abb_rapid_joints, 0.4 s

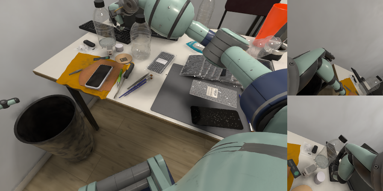R joints 76 30 -61 79 43 -61 30, 752 -149 125, 32 0 -95, 92 26 31, 2, tips 17 34 107, 18 57 108, 7 45 65, -10 43 57. L joints -7 18 14 145 24 -56 86, 480 255 121, 71 -68 -20, -69 -72 -1, 96, tips 15 12 123, 21 -106 124, 4 -106 125, -13 -107 122. Torso joints 215. Camera 117 -28 406, 59 -24 -77, -37 -93 1
T_ROB_R: MoveAbsJ [75.9,30.0,-60.9,79.5,42.7,-61.4,30.0], vmax, fine, tool0;
T_ROB_R: g_MoveTo 2.1;
T_ROB_R: Set_thumb [17.5,33.6,106.6];
T_ROB_R: Set_index [18.5,56.9,107.6];
T_ROB_R: Set_middle [6.5,44.6,64.7];
T_ROB_R: Set_ring [-10.0,42.6,57.1];
T_ROB_L: MoveAbsJ [-7.4,18.0,13.7,145.4,23.9,-56.5,86.2], vmax, fine, tool0;
T_ROB_L: g_MoveTo 96.0;
T_ROB_L: Set_thumb [15.0,12.0,123.1];
T_ROB_L: Set_index [21.1,-105.6,124.2];
T_ROB_L: Set_middle [4.0,-106.2,125.3];
T_ROB_L: Set_ring [-12.6,-106.9,121.5];
Set_torso [215.4];

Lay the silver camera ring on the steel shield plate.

T_ROB_R: MoveAbsJ [70.7,29.5,-62.2,86.8,42.1,-74.2,42.5], vmax, fine, tool0;
T_ROB_R: g_MoveTo 0.4;
T_ROB_R: Set_thumb [17.3,37.1,105.0];
T_ROB_R: Set_index [19.3,52.4,105.1];
T_ROB_R: Set_middle [6.5,44.6,64.6];
T_ROB_R: Set_ring [-10.0,42.9,57.1];
